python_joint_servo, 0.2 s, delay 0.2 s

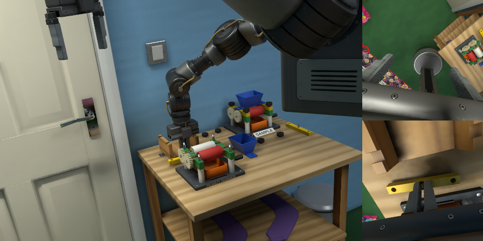R joints 74 8 -126 39 -53 17 -14, 629 -233 37, 0 0 -100, -57 -82 0, 7. L joints 136 19 -129 88 -71 44 152, 556 226 518, 0 0 -100, 0 -100 0, 110. Torso joints 881. Base. Camera -55 778 611, 53 -78 -34, -84 -52 -12
right.servo_j([1.293, 0.134, -2.196, 0.672, -0.917, 0.298, -0.237])
right.gripper.move(0.007)
left.servo_j([2.375, 0.324, -2.256, 1.540, -1.232, 0.763, 2.651])
left.gripper.move(0.110)
torso.move(0.881)
base.move(0.000, 0.000, 0.000)

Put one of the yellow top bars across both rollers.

right.servo_j([1.387, 0.228, -2.047, 0.867, -1.054, 0.179, 0.009])
right.gripper.move(0.000)
